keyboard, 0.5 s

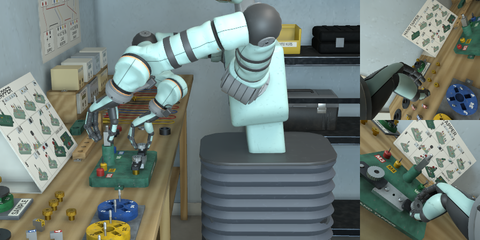R -126 550 1775, 0 100 0, -99 0 17, 21, tips 13 22 105, 20 55 106, 5 56 105. L -186 400 1362, 0 100 0, 92 0 -39, 19, tips 13 -23 105, 20 -55 105, 5 -55 105. Base. Camera 617, 0 26 97, 100 1 0

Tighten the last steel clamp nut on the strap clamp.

R> d1 f1 w1 q37 z6 thumb -2 -17 4 index 1 9 2 middle 0 11 2
